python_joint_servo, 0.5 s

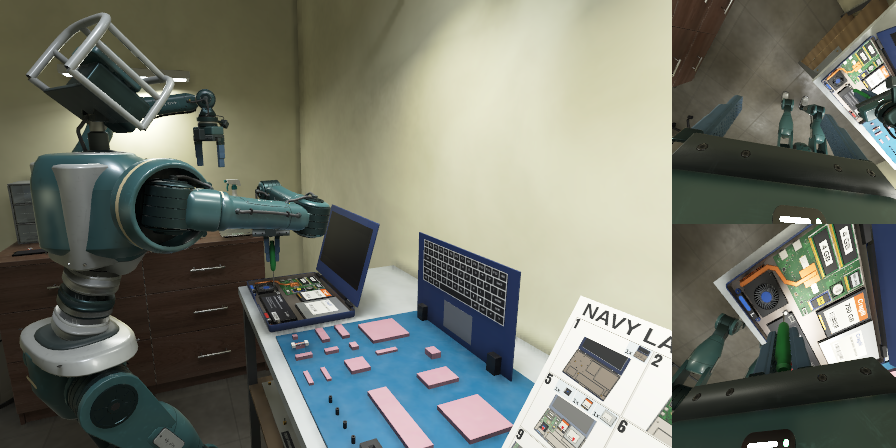R joints 78 21 -80 92 -101 96 25, 466 -49 127, 1 0 -100, 69 -72 0, 17. L joints 141 37 -124 81 -52 99 -146, 472 250 406, 0 0 -100, 0 -100 0, 110. Torso joints 408. Base. Camera -335 -930 490, 77 60 -21, 62 -79 -1
right.servo_j([1.369, 0.367, -1.397, 1.604, -1.762, 1.673, 0.444])
right.gripper.move(0.017)
left.servo_j([2.469, 0.647, -2.158, 1.407, -0.909, 1.719, -2.542])
left.gripper.move(0.110)
torso.move(0.408)
base.move(0.000, 0.000, 0.000)

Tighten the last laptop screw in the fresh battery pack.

right.servo_j([1.348, 0.375, -1.413, 1.597, -1.779, 1.647, 0.377])
right.gripper.move(0.000)
left.servo_j([2.467, 0.646, -2.158, 1.405, -0.909, 1.719, -2.543])
